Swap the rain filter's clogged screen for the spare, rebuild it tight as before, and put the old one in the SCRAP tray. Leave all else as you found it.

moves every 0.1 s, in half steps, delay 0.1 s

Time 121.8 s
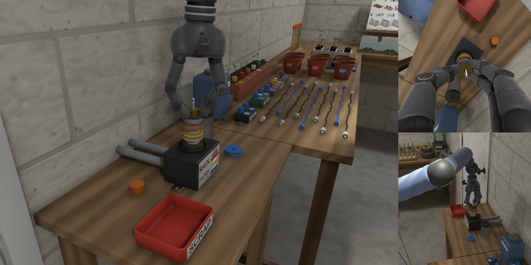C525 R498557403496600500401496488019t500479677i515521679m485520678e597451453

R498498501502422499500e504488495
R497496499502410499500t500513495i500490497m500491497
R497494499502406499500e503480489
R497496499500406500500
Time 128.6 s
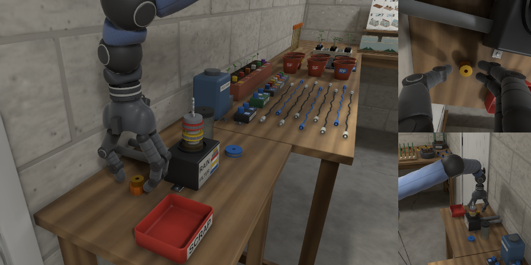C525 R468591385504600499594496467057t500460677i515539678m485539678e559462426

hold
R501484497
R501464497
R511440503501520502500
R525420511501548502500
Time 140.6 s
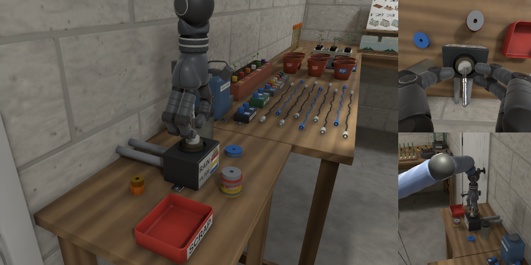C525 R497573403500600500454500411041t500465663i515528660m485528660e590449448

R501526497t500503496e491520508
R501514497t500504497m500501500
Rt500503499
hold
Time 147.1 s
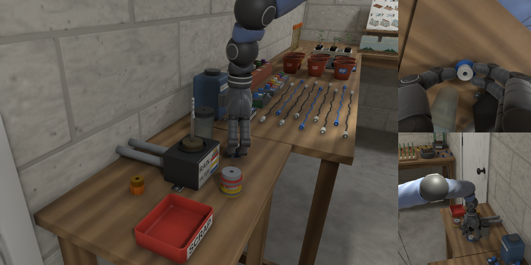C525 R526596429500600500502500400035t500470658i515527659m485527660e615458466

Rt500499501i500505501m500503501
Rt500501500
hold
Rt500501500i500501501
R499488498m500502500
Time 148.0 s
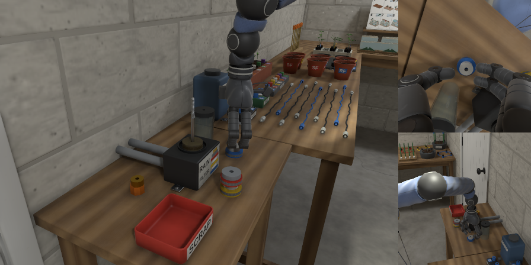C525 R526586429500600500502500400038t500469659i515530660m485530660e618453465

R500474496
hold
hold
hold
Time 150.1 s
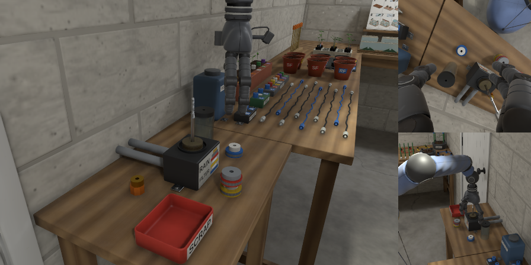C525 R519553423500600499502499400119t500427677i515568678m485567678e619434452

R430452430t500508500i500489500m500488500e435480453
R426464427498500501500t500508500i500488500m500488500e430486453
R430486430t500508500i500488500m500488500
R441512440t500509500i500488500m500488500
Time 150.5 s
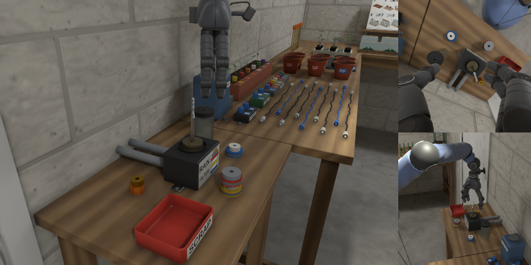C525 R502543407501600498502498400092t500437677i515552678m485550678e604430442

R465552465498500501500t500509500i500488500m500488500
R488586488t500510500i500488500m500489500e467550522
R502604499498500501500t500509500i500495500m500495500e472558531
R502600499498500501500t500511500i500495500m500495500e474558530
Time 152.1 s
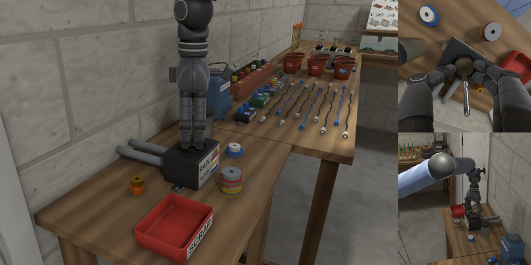C525 R497573402500600497502497400036t500469677i515528678m485529678e591447447

Rt500499500i500495500m500496500
Ri500495500m500496500
Ri500495500m500496500
Ri500495500m500496500
Ri500499500m500496501
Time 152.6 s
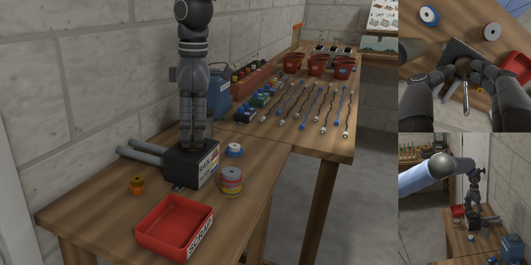C525 R497573402500600497502497400032t500469677i515523678m485523678e591447447

Rm500496501
Rm500495500
R501500497500500500500t500506498i500494498m500495498
Rt500519494i500485495m500486495
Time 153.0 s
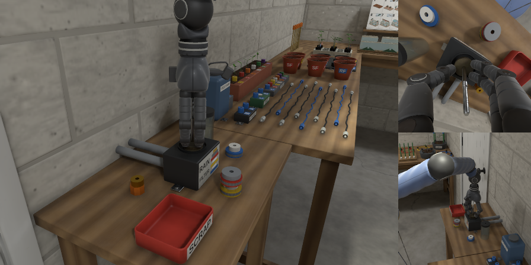C525 R497573402500600496502496400030t500469677i515522678m485520679e591447447

Rt500530488i500476490m500478490
R500498500t500528488i500474489m500476489
R500490500
R500476500
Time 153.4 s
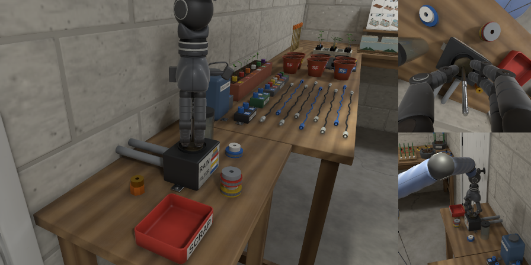C525 R497573402501600496502496400022t500476675i515521678m485519678e592447447

R500452500
R500428500e520462486
R501402497e526448477
R501388497e527444472
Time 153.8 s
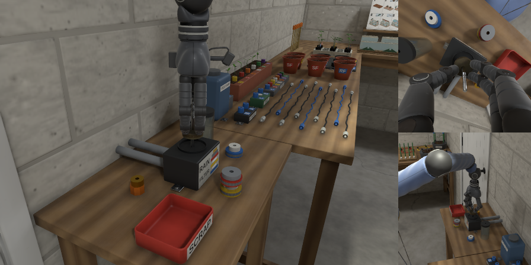C525 R497561402500600496502496400022t500476675i515521678m485519678e596440445

R499386498e526446470
R503394498e526450473
R523418500e534462487
R543446502e543478505
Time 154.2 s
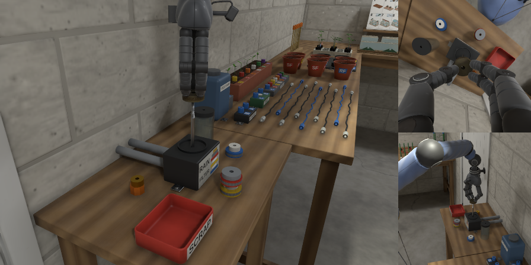C525 R499540402500600496502496400022t500476675i515520678m485519678e603429440

R560500504e542504528
R568558504e536526544
R569584506e533540550
R568582504e533542550
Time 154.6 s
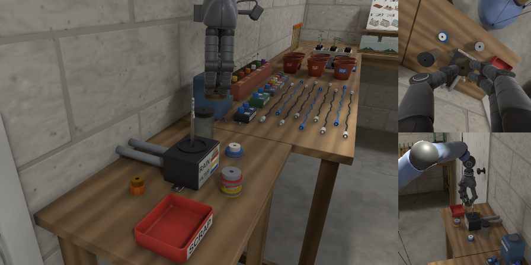C525 R513548404500600497502497400022t500476675i515520678m485519678e612433448

R569578503e531542549
R569576503e532540546
R568578504e528544544
R563580504e525546541
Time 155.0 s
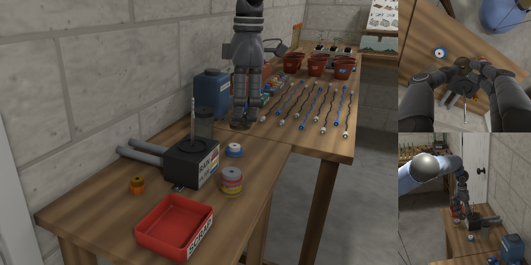C525 R528566405500600497502497400022t500476675i515520678m485519678e619441457

R556584504e516550539
R545584501e505552536
R528578500e494550529
R516566500e487544522
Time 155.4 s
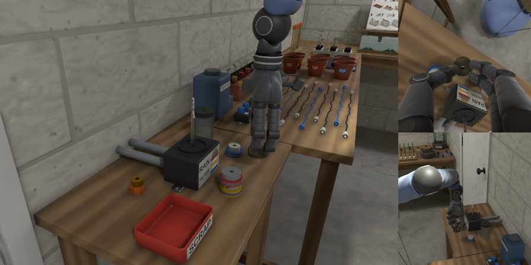C525 R538586406500600496502496400022t500476675i515520678m485519678e620451464

R508548498e488534514
R502528496e492522510
R501512497e497514507
Re502506503
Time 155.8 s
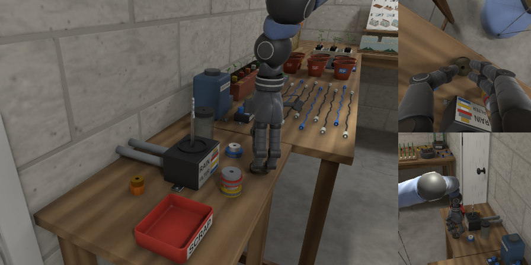C525 R539592406501600496502496400022t500476675i515520678m485519678e617456466

R499500498
hold
R499498498
hold
hold
R501498497
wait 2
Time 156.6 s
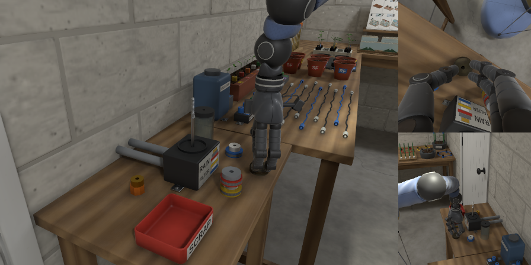C525 R539592406500600496502496400022t500476675i515520678m485519678e617456466

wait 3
Rt500523490i500479491m500480491
Rt500511496i500492496m500493496
Rt500497500i500505499m500507499
Rt500493502i500509500m500511500
Rt500491502i500511500m500512501
Rt500491502i500507501m500507501
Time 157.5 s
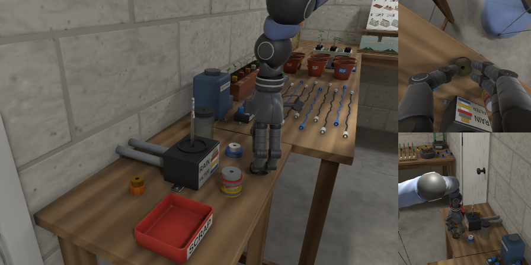C525 R539591406500600496502496400034t500472676i515528678m485528678e617456466

hold
Rt500496501
R499492498i500499500
R499484498t500498501
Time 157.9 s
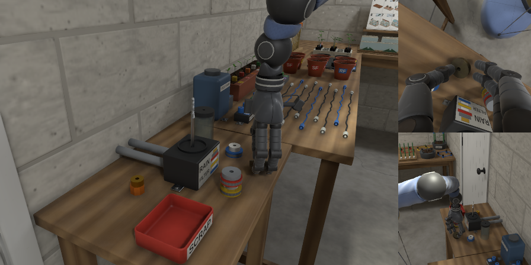C525 R539591406500600496502496400042t500466677i515531678m485530678e618455466

R489472513503498501500t500500501
R476460538504494500500t500502500
R461466560503490501500t500503499e510484494
R452482575503490501500
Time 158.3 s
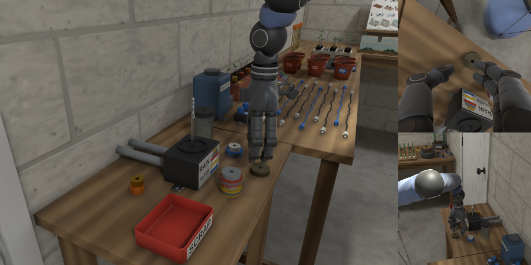C525 R534585414500600498506498400041t500467677i515530678m485530678e620452465

R452492575504490500500
R458498567504492500500
R472498542
R490496515503498501500
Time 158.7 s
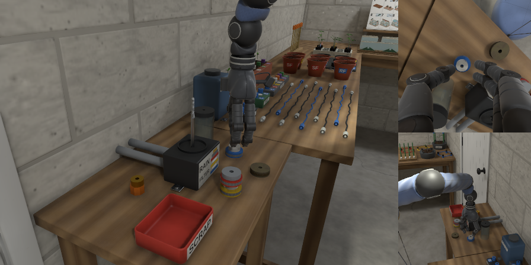C525 R525584429501600499512499401039t500468676i515530678m485530678e618453465

R500496500
hold
Rt500499500i500501500m500501500
R500514496t500492500i500509500m500508500e495508503
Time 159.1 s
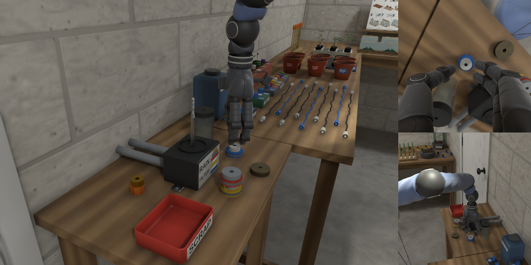C525 R525584429501600500512500401039t500468676i515530678m485530678e618453465

R503538493e488520507
R503548493e489530513
R501542497t500497500m500503500e488530512
R501526497
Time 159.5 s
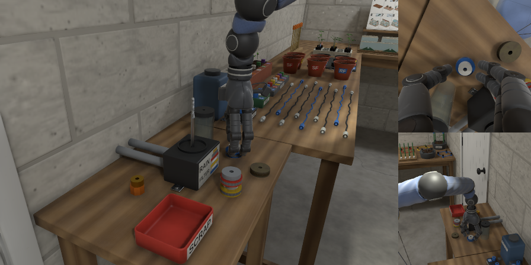C525 R526593428501600500512500401055t500461676i515539678m485538678e615457466

hold
hold
hold
Rt500505500i500495500m500495500
hold
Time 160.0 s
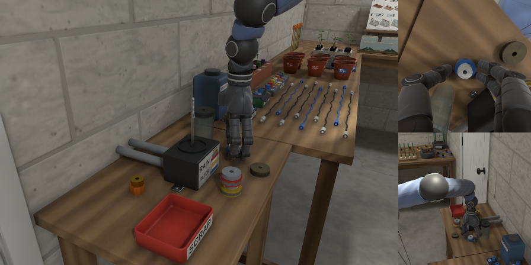C525 R526594428501600500512500401056t500460676i515538678m485538678e615458466

Rt500505500
Rt500505500i500495500m500495500
Rt500505500i500495500m500495500
Rt500505500i500495500m500495500
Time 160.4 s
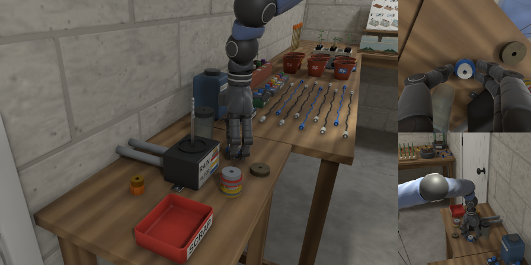C525 R526594428501600500512500401044t500467676i515534678m485532678e615458466

Rt500499500i500495500m500501500
Rt500501500i500499500m500499500
Rt500505498i500497499m500496499
Rt500510497i500495498m500493498
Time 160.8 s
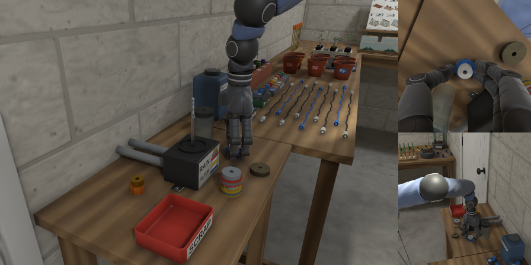C525 R526594428501600500512500401042t500467677i515531678m485532678e615458466

Rt500511497i500493498m500492498
R499490498
R501476497
R500450496
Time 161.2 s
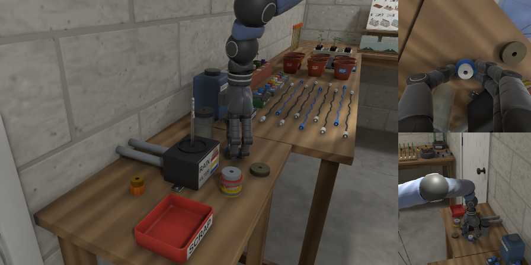C525 R526593428500600500512500401039t500469676i515531678m485531678e616457466

R499426494e521462488
R495406491e523450479
R491398489500500500500e521448476
R485394483e514448473
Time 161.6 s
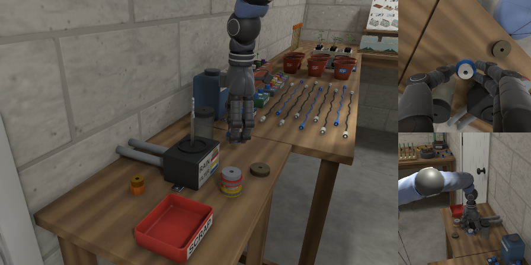C525 R525577427500600500512500401039t500469676i515531678m485531678e621446462

R478396478e504450467
R468404470e489454462
R459410459e475458459
R446426448e457466456
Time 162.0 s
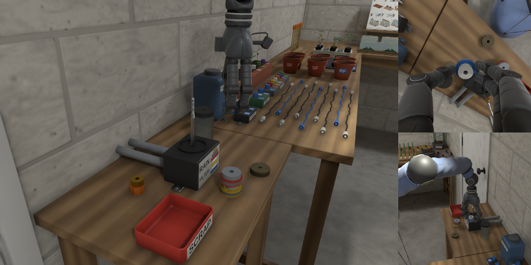C525 R519556423500600500512500401039t500469676i515531678m485531678e619435453

R435440438e443474452
R432450433e435480450
R432458433e436484452
R441482444e441496463
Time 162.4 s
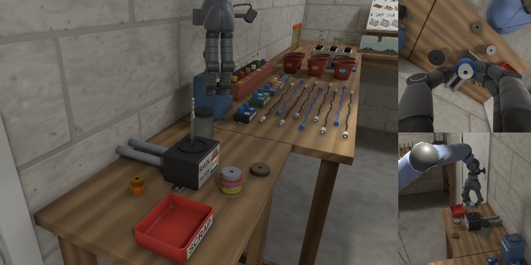C525 R505543410500600500512500401039t500469676i515531678m485531678e606430442

R455502457e450508479
R477510477e471512494
R493510492e490510503
R502504499
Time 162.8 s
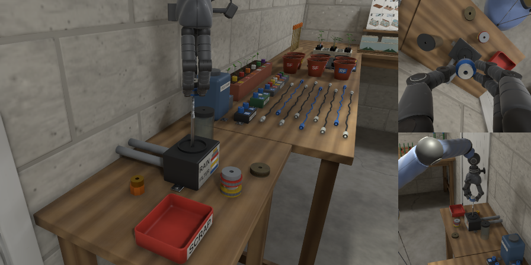C525 R497544403501600500512500401039t500469676i515531678m485531678e599430438

R502500496
R500498496
hold
hold
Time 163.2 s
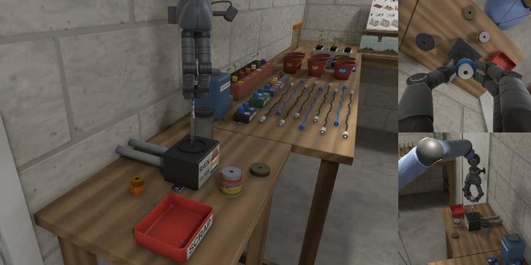C525 R497544403500600500512500401039t500469676i515531678m485531678e599431439

hold
R502498499
R502500499
R502504499
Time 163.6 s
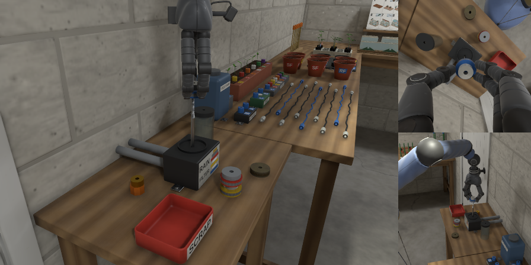C525 R497544403500600500512500401039t500469676i515531678m485531678e599431439

R502508499
R501510497
R501508497
R501506497
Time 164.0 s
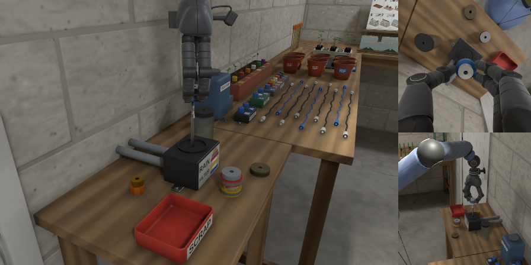C525 R498547403500600500512500401039t500469676i515531678m485531678e599432440

hold
R500500496
hold
hold
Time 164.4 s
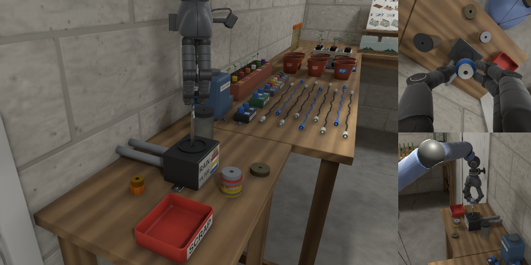C525 R498548403500600500512500401039t500469676i515531678m485531678e598432440

R499520498
R499542498
R499552498
R499550498e486528515
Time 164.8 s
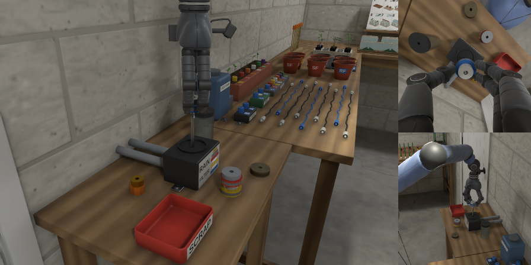C525 R497555403500600500512500401039t500469676i515531678m485531678e596437442

R502550496e487526513
R502550496
R501550497
R499550498
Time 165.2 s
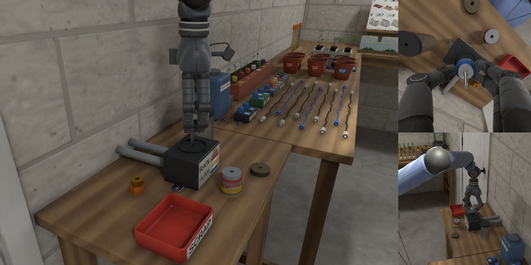C525 R498567403500600500512500401039t500469676i515531678m485531678e593443445

R499542498
R501534497
R501518497
hold
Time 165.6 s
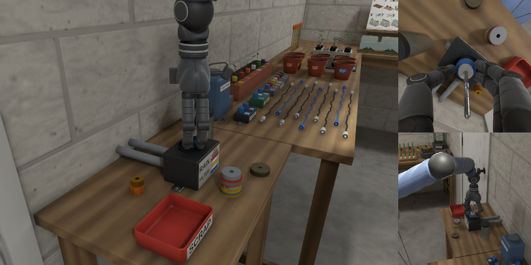C525 R498575403500600500512500401039t500469676i515531678m485531678e590447447

hold
Rt500506499i500495499m500494499
Rt500502500i500498500m500498500
Rt500499500i500501500m500501500
Rt500498500i500502500m500502500
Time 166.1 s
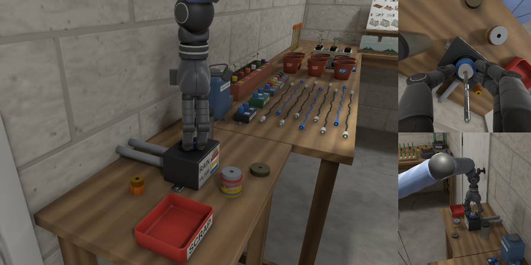C525 R498574403500600500512500401041t500468677i515531678m485531678e590447447

Rt500497500i500504500m500504500
Rt500496500i500504500m500504500
Rt500493500i500506500m500506500
hold
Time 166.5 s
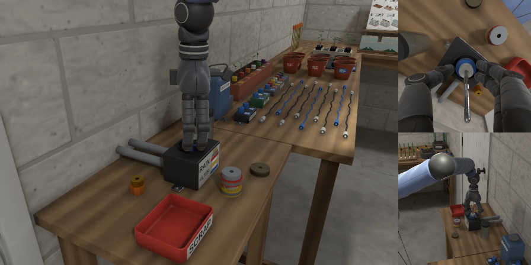C525 R498574403500600500512500401050t500463677i515536678m485536678e590447447

hold
hold
R501492497500502500500t500499500m500501500
R501466497500508500500e509484495
R501434497500514500500e519468489
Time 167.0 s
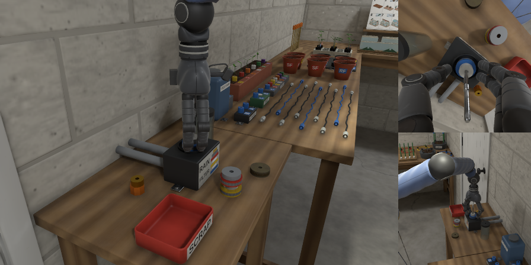C525 R498573403500600500511500401057t500460676i515539678m485539678e591446446

R500410496500518500500e524460486
R501400495500522500500e525458483
R501398497500522500500e524458481
R503412493500520500500e520464483
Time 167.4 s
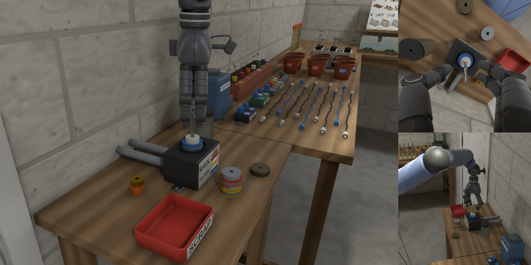C525 R498554403500600500496500400057t500459676i515539678m485539678e598436443

R518458483502520499500
R534508471502520499500
R542548465499520498500
R545568466499520498500
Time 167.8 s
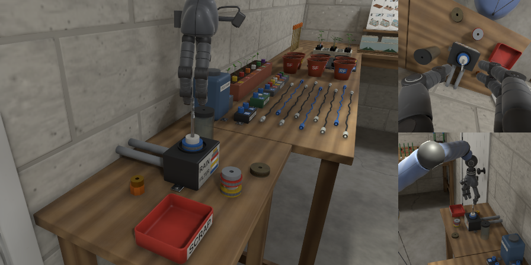C525 R503549399500600501481501402057t500459676i515539678m485539678e600436444

R544574464500522500500e494542529
R543576463500522500500e493542527
R543574463498520501500e490544527
R542572465500520500500
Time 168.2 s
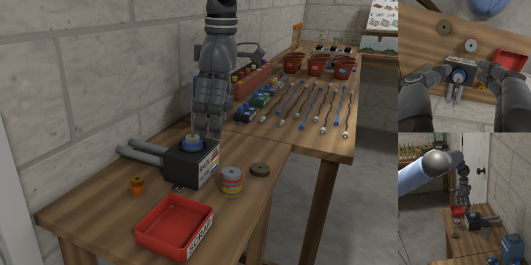C525 R512565392500600501465500406057t500459676i515539678m485539678e598444450

R538564470499518498500
R530550475497514499500
R519528484498508501500
hold
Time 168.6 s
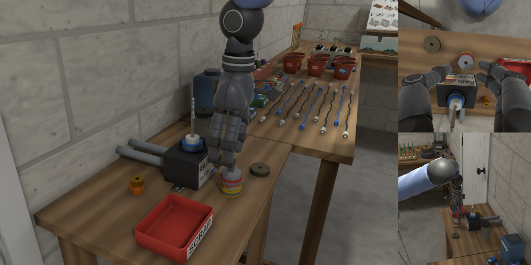C525 R520578387500600500454500411057t500459676i515539678m485539678e596452453

hold
hold
R496520498
R495544499501500497500e478526502
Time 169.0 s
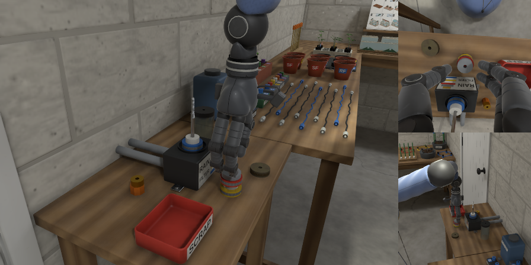C525 R520579386499600500454500411057t500459676i515539678m485539678e595453454

R496558500e474534504
R497558499e477538509
R501548497e483536510
R501534497e489528509
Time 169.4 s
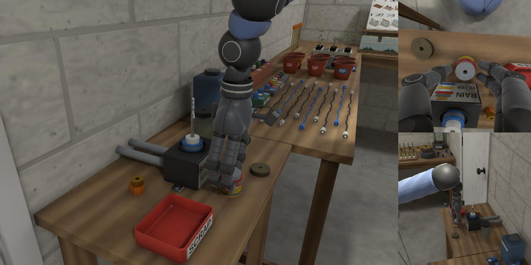C525 R519591387501600500454500411057t500459676i515539678m485539678e590460454

R501516497e497516507
R501502497e499506503
Re499504503
hold
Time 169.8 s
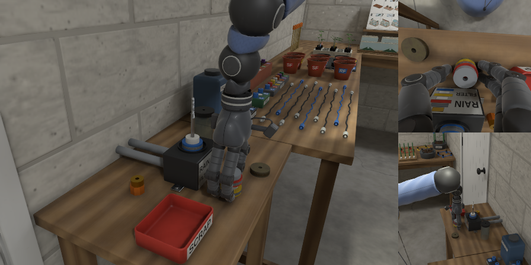C525 R519594386500600500454500411057t500459676i515538678m485539678e589461455

Rt500504500i500497500m500496500
Rt500505500i500496500
hold
Rt500505500i500496500m500496500
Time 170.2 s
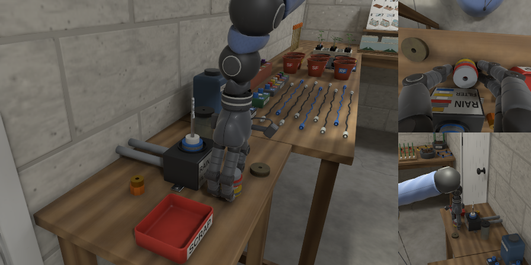C525 R519594386500600500454500411051t500463677i515536678m485537678e589461455

Rt500505500i500496500m500496500
Rt500505500i500496500m500496500
Rt500505500i500496500m500496500
Rt500505500i500496500m500496500
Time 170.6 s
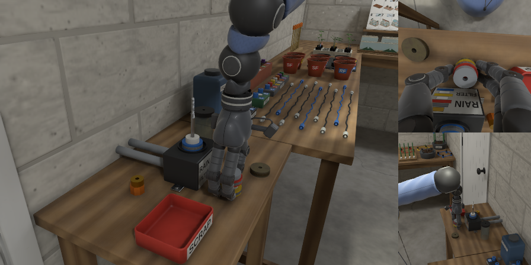C525 R519594386501600500454500411044t500466677i515532678m485534678e589461455

Rt500505500i500496500m500496500
Rt500501500i500501501m500496501
Ri500501500m500496500
Rm500495500
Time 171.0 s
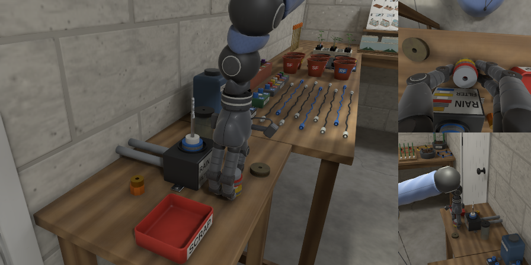C525 R519594386501600500454500411041t500467677i515532678m485530678e589461455

Rm500495500
Rt500503499i500498500m500499500
Rt500509498i500494499m500495499
Rt500514496i500490498m500491497
Rt500515496i500490498m500489497
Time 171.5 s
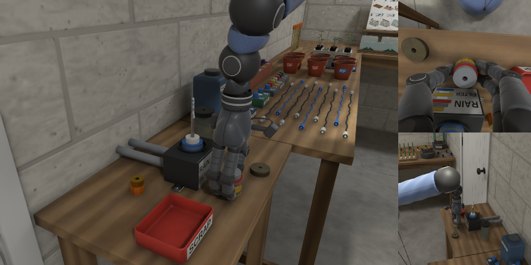C525 R519594386500600500454500411038t500469676i515531678m485529678e589461455

R502494499i500489498
R502480499m500489497
R501450497i500489497
R498422497e527454491
